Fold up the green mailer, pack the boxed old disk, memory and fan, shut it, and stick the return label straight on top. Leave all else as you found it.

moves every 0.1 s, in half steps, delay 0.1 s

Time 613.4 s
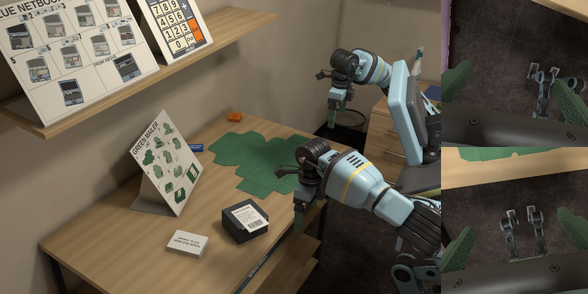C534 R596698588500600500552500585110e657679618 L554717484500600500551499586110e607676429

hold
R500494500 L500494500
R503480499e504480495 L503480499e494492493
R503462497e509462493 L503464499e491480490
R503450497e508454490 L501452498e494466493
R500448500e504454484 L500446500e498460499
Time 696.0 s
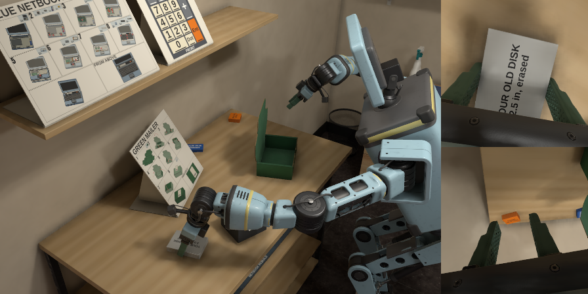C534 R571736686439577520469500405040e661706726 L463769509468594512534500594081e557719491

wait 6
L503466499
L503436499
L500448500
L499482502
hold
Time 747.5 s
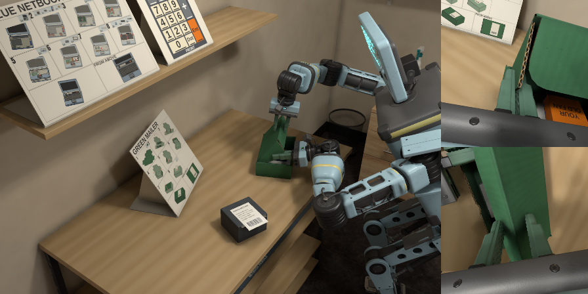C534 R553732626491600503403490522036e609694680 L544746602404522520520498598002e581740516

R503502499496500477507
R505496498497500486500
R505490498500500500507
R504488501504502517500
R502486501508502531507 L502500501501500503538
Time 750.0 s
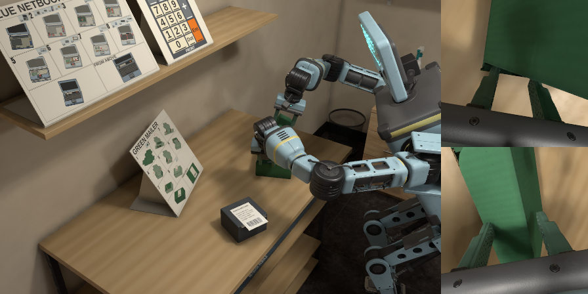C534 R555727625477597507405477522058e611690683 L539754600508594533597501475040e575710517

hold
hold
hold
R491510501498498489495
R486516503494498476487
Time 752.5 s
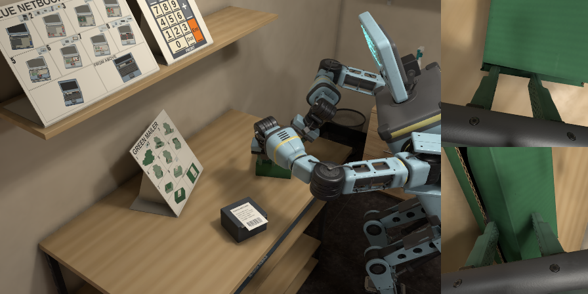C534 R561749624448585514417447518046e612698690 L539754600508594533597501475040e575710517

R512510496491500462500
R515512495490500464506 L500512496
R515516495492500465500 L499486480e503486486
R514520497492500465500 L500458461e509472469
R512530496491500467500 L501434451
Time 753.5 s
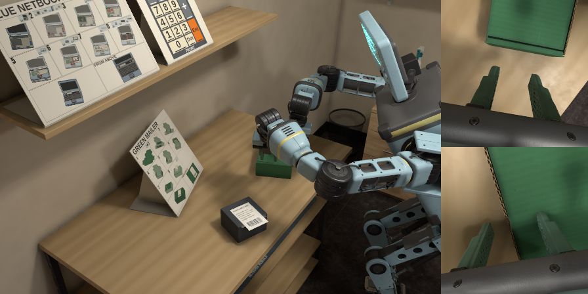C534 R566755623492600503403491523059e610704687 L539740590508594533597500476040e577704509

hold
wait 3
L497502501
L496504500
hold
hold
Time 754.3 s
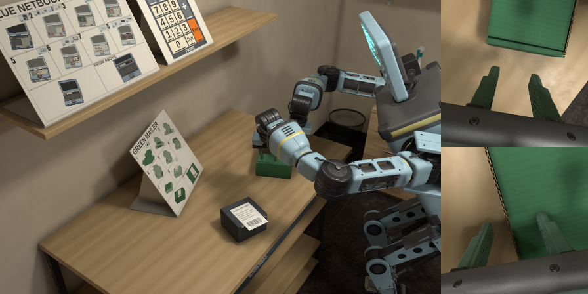C534 R566755623491600503403491522059e610704688 L539741590508594533597500476040e577704510

hold
R503482499
R503448499
R500422500
R502422501
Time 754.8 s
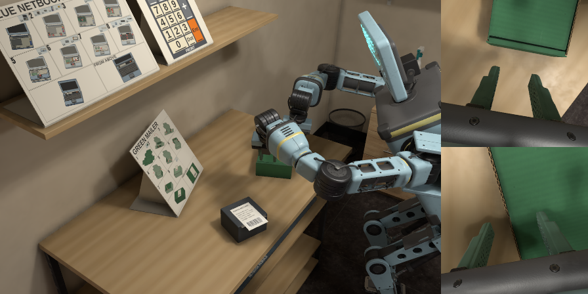C534 R566746623493600503403492522058e610700687 L538741590508594533597500476040e577704510

R503452499
R500484500
hold
hold
hold
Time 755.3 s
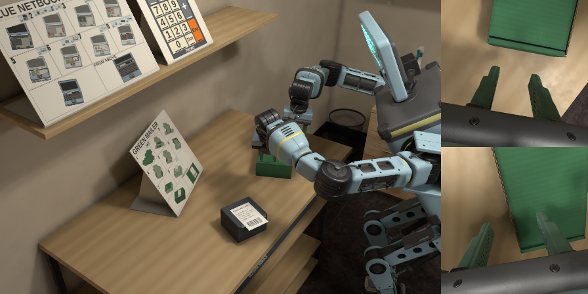C534 R566739623493600503403493522058e610697686 L538741590508594533597500476040e577704510

hold
B500501500
B501503501
B502506501
B503510502
B504514503
B504517504
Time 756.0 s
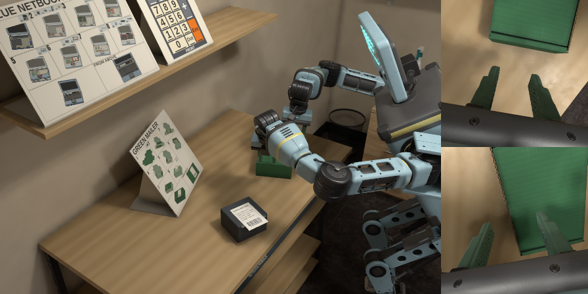C534 R565739619493600503403493521058e607697682 L537741586508594533597500476040e576704505

B505519504
B506522504
L500500500 B507525505
B508528506
B508530507
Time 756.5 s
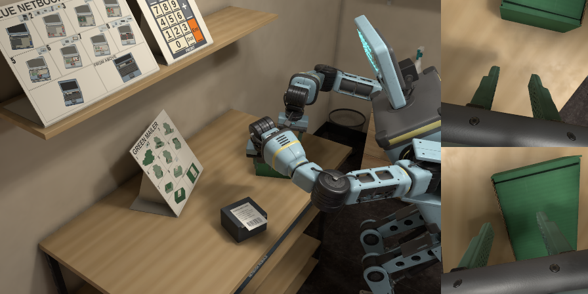C534 R558740606493600502402493520058e599697669 L531741573507594533598500478040e571704492

B509533507
B509534507
B510536507
B510537508
B510538508
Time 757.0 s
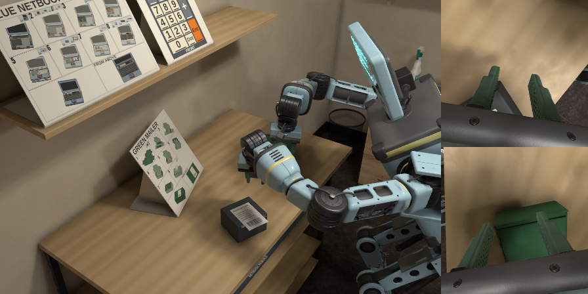C534 R548739586493600502402493517058e588697649 L522741551506594533598500480040e564704471

B510538508
B511539508
B511539508
B511539509
B510539509
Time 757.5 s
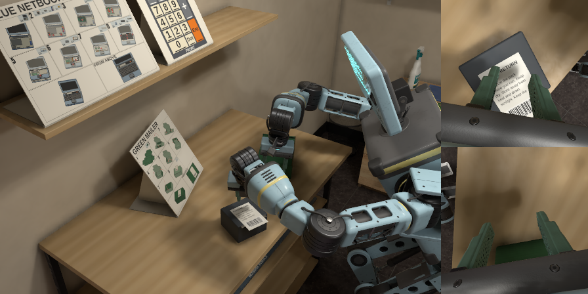C534 R538740562493600502401493514058e575697626 L513741527505594533599500484040e557704448

B510537508
B510536507
B509535507
B509534507
B509532507
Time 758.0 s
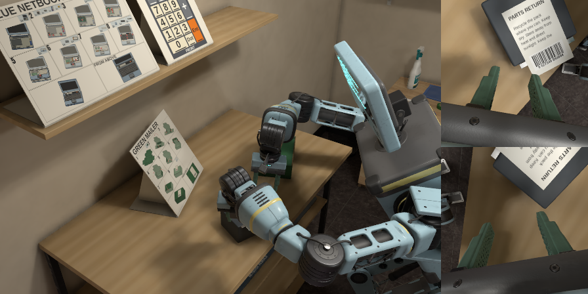C534 R529740539493600502401493511058e565697605 L505741504504594533599500486040e552704426

B508530507
B507527506
B507524505
B506521504
B505518504
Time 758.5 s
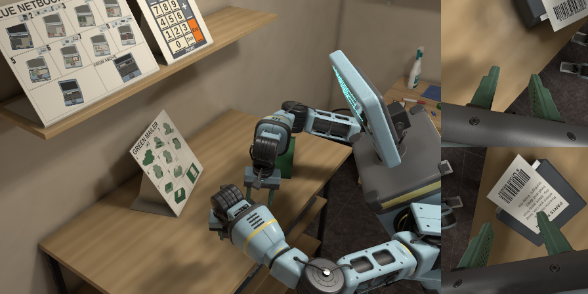C534 R523739522493600502401493509058e557697590 L499741486503594534599500489040e548704410

B504516503
B503513503
B503509502
B502505501
hold
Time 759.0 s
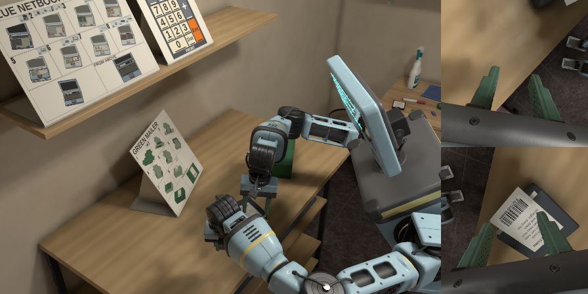C534 R520740514493600502401493508058e554697583 L497741477503594534599500490040e547704403

hold
hold
hold
hold
R500496540491500496500 L520502516499510525497
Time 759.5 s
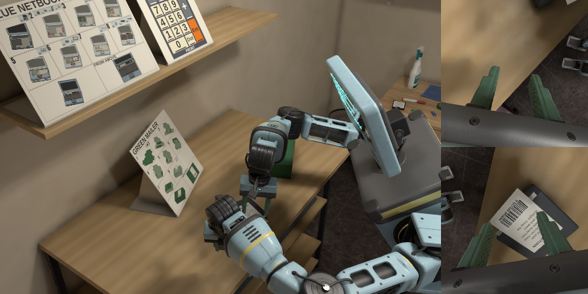C534 R520740514493600502401493508058e554697583 L497741477503594534599500490040e547704404

R501492582479502492500 L541502533500520551496
R504488604473502492500 L553498541503526561500
R502488597475502493500 L552496543505532560500
R500494562484502496500e531510561 L550496542510536557500e523512462
L551496541514538554496e524516464
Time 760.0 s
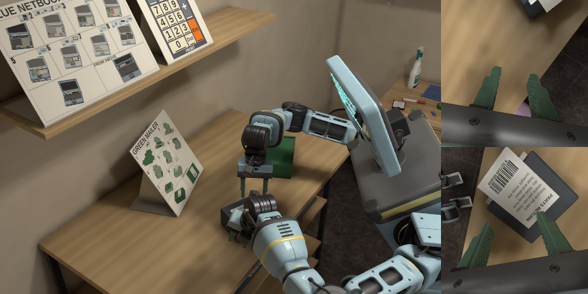C534 R520737535498599483401500510058e563703607 L508740487468586539584545470036e553706393

R500500500 L553494541516540553500e524524464
L554494544518542549500
L554494544520544548500
L551492541520544544500
L536494524514528526500
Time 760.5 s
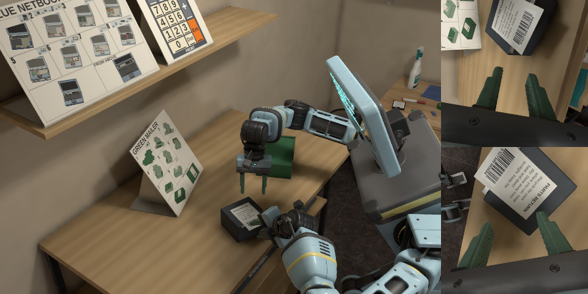C534 R520737536498598482401500510058e563703607 L523739498453557567537582456032e559714384

L514498509507512511500
hold
hold
R514500518 L498518512511500504500
R530500539 L498536527521500512500
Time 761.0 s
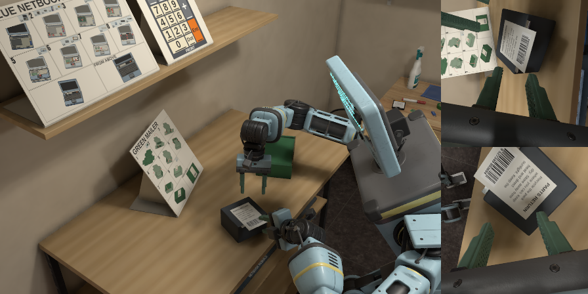C534 R520737536498598483400500510058e564703609 L526738501454548575525587458032e560718384

R533500549 L502542535524500515500
R532500544 L500538534525500514500
R521502525 L494528534518500509500
R508500507 L487516534509500505500
R500500500 L482510532503500503500
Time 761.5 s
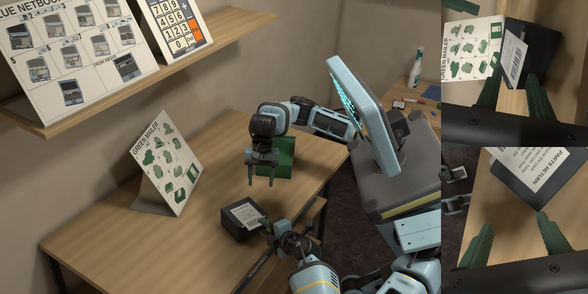C534 R527737546498598482401500510058e570704617 L525748510451529582515596475032e561737389

L483506528
R500500500 L491502518
hold
hold
L501500498500500500468
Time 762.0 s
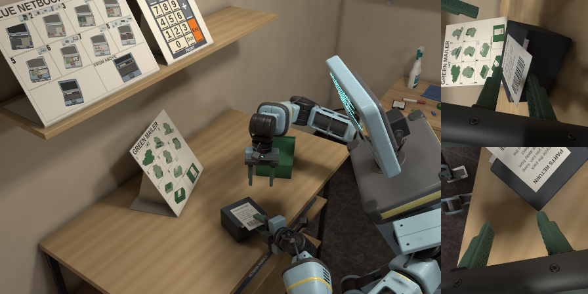C534 R527737546498598483401500510058e570704617 L522749515450528582514596476032e558739393

hold
hold
hold
hold
hold
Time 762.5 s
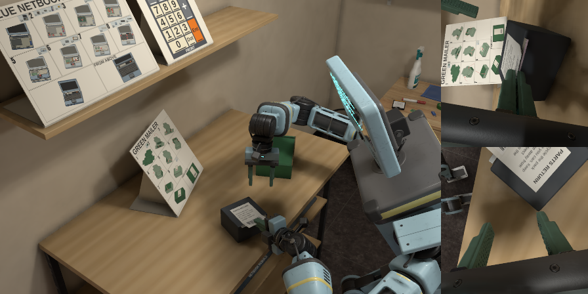C534 R527737546498598483401500510058e570704617 L522749515450528582515596476000e558739393

L498498499
L498484499
L498466499
L498448493
L500436489e489446489
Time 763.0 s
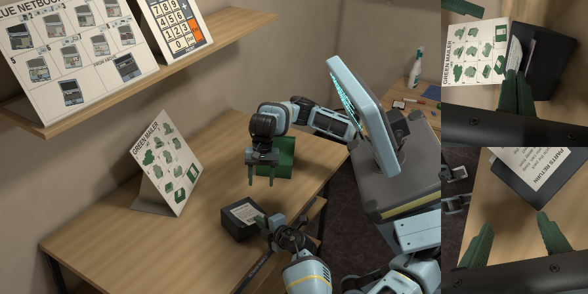C534 R527737546498598483401500510058e570704617 L522744514450528582514596476000e557734392

L497430486
L497432484
L498456489
hold
hold
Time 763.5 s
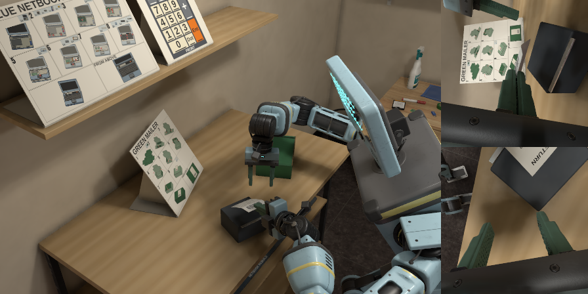C534 R527737546498598483401500510058e570704617 L522729511450528582514596476000e556723390

hold
hold
hold
R499500502 L502500501
hold
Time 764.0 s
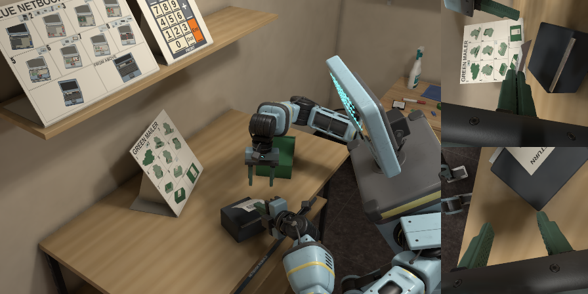C534 R527737546498598483401500510058e570704617 L521729511450528582514596476000e556723390

hold
hold
B499499500
B498497500
R502498501 B497494500
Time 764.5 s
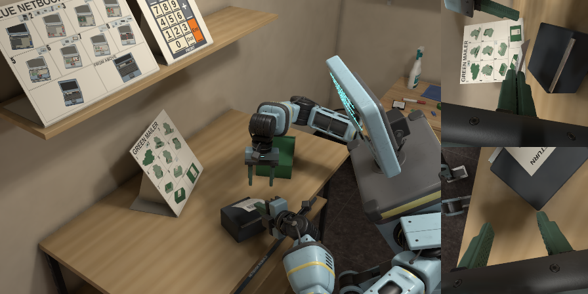C534 R527737546498598483401500510058e570704618 L522729511450528582514596476000e556723390

B495490500
B492486500
B490483500
B489481500
B488478500
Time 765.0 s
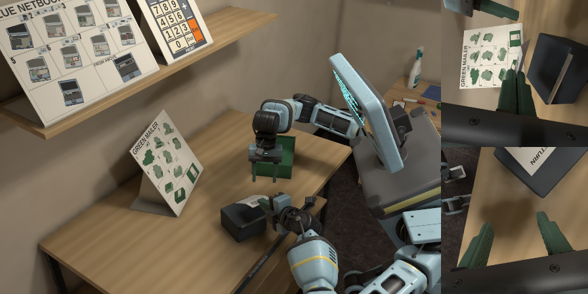C534 R532737553498598483401500510058e575704625 L527729518450528582514596476000e562723398

B486475500
B484473500
B483471499
B482469499
B481466500
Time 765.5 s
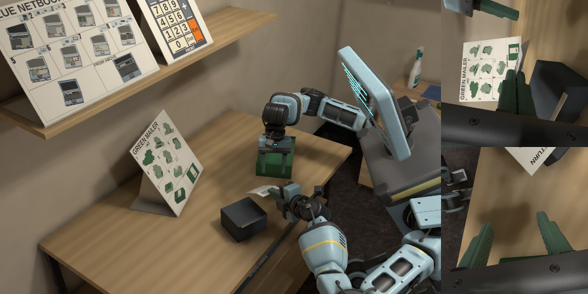C534 R542737567498598483401500510058e586704640 L536729531450528582514596476000e572723412

B480465500
B479463500
R500500500 B478462500
B478461500
B478461500
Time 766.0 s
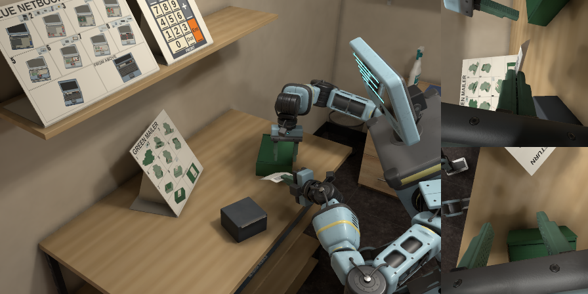C534 R555737585498598483401500510058e599704658 L550729550450528582514596476000e585723431

B477461500
B477461499
B478462499
B479462500
B479463500
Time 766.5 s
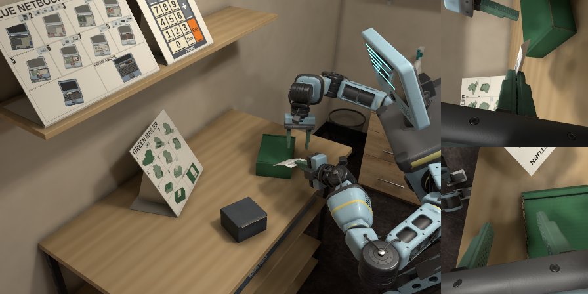C534 R570737606498598482401500510058e614704678 L564729570450528582514596476000e599723451

L498500499 B479464500
B480466500
B481467500
B483470500
B484472500
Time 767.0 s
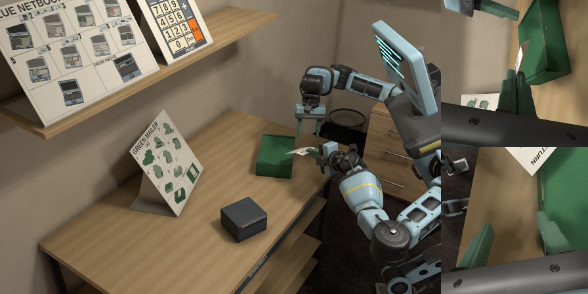C534 R583737623498598483401500510058e626704695 L577729588450528582514596476000e612723468

B485474499
B487477499
B489480500
B490483500
B492486500
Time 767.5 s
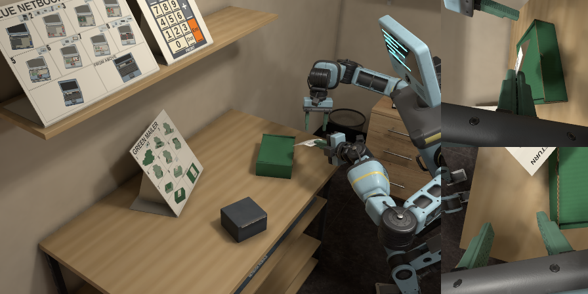C534 R591737635498598482401500511058e635704707 L585729600451528582514596476000e620723479

B494489500
B496492500
B497495500
hold
hold
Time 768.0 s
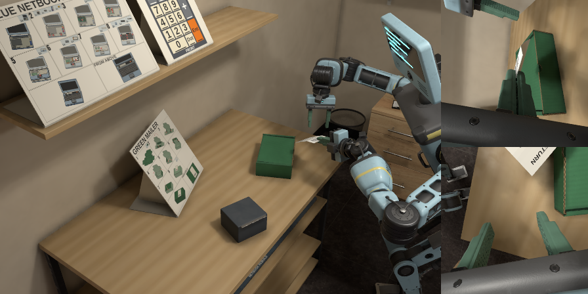C534 R594737640498598482401500511058e637704710 L588729604451528582514596476000e622723483

hold
hold
hold
R456492498498524499505
R411484499496548500508 L496502505501496498500
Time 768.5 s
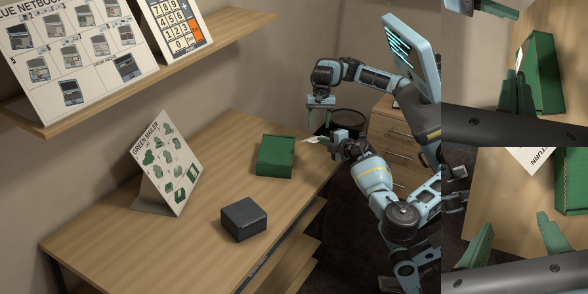C534 R593737639498598482401500513058e636704709 L588729604451528582514596476000e622723483

R394482498496558500500 L471510525501478492500
R393482500497558501511 L447514551501456485500
R393482500499558502500e467474441 L432506562500446487500
R393482500499558502500e468470432 L428498561499442491500
R396480499499558502500 L429498557498442499500
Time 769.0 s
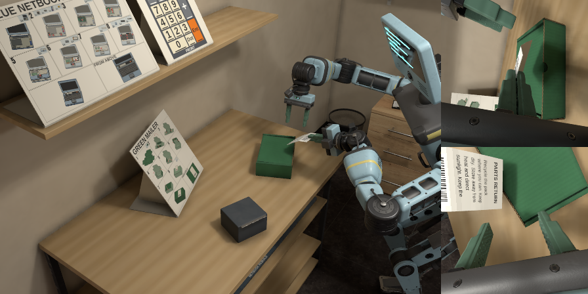C534 R565732639489598484421501561069e627698693 L576731615430533563529594483000e610729509

R402482499499554504500 L435506554497444507500
R437492502501536503500 L442530547496446516500
R476496502501514503500 L453546540499450521500e504522615
L476536525499470515500
L492512510500488506500
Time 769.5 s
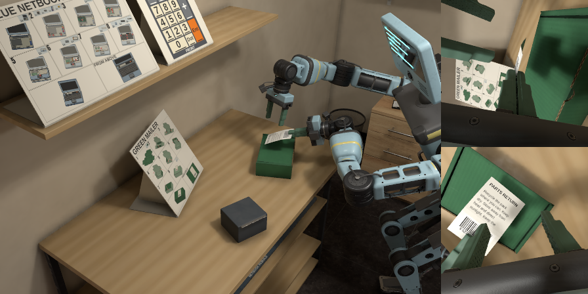C534 R548729639483598488444500583069e623696681 L561738628406526523525597494000e608733539

L498500499
R499500497
L499502502
L496512505
R498504499500502500477 L495522509
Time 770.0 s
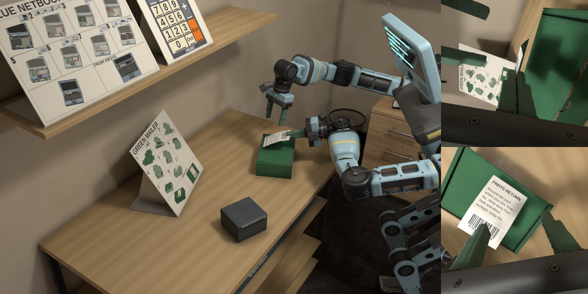C534 R548729639483598488444500583069e623695681 L560739628405524521524597495000e608734540

R484534485496504505500 L497532507500502500500
R468570471491506512464 L503538503
R462590464490508515500e495548502 L508540496
R461588466492508516490 L511538498
R474572478494506511500 L509524499
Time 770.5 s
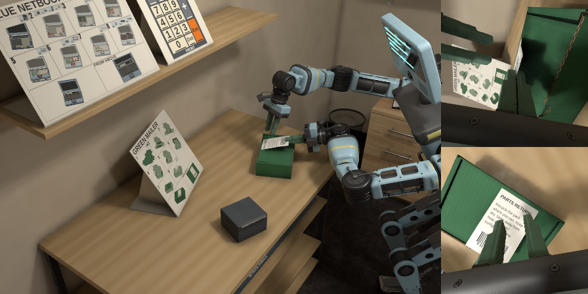C534 R542744633474595484449500586022e621705680 L561748629405524521524597495000e610739540

R491554490 L503506499500500500512
R498532499 L500498500
L500494500
hold
L503498499
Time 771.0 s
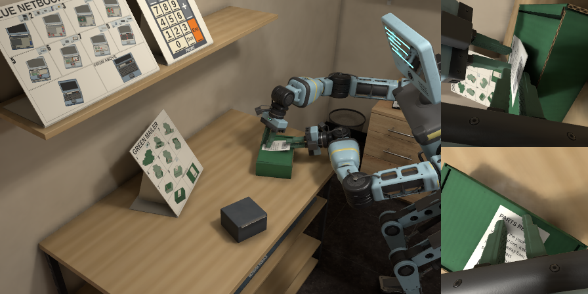C534 R540753631470594483450500587022e621709681 L562749629405524521524597495012e610739540

L522496491
L545492483500500500504e498498489
L550484470
R500508500 L538476456500500500513
R511498498 L513466437
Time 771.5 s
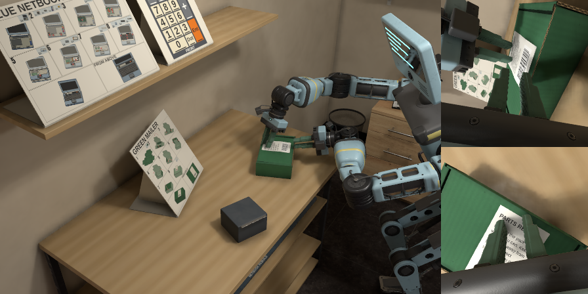C534 R540753631470594483450500587022e621709681 L571747624405524522524597495023e610739535

R526484495 L488456419500498500511
R541484492500500500500 L474448409e496466413
R551498489 L476450416e500464415
R536518494 L484468445
R514524497 L493488480
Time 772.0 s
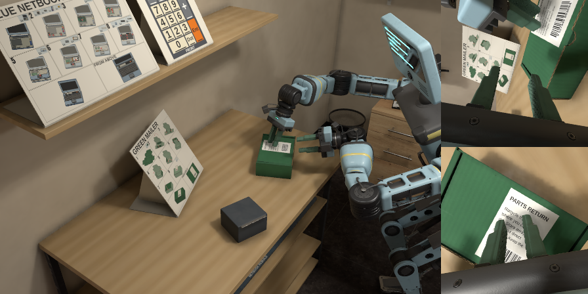C534 R549752629470594483450500587022e624710688 L568735603405524521524597495040e609732515

R511504498
R525484497
R540486491
R549500489e512494526
R537518493
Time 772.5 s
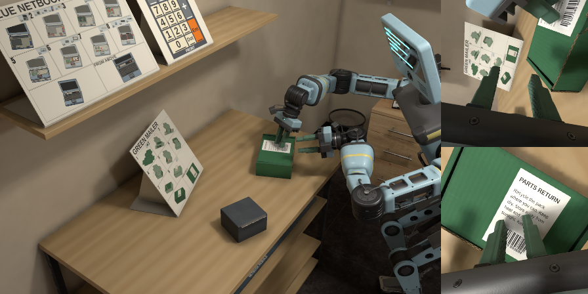C534 R556752627470594483450500587022e626709693 L567734602405524521524597495040e609732515

R514522497
R500518500
R498512499
hold
hold
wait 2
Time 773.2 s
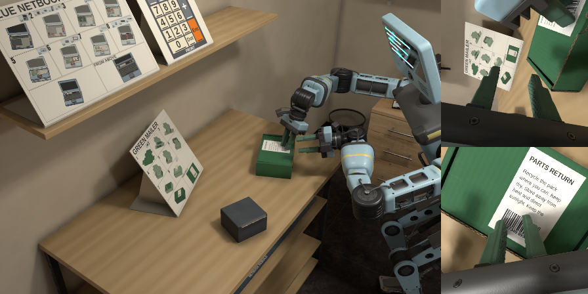C534 R559754627470594483450500587022e626710694 L567734602405524521524597495040e609732515

L496502499
hold
hold
hold
R500474504501500498508
R502436511501500498528
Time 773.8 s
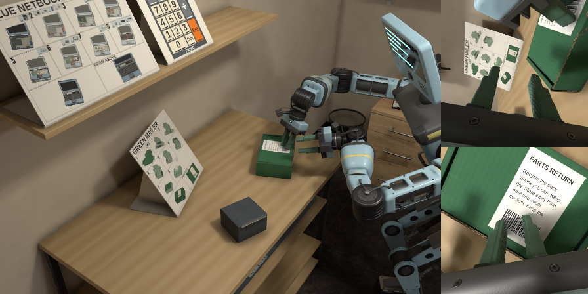C534 R559752627471594483450500587022e626709694 L567734602405524521524597495040e609732515

R504412518
R507416526498500499534
R508418531e513456516
R507426528500500500500
R504454517
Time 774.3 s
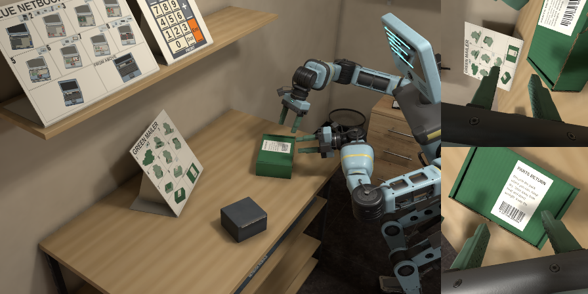C534 R561730634470594483450500587070e629698697 L567734602405524521524597495040e610732515

R502486505
R500500500
hold
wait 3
R499502497
hold
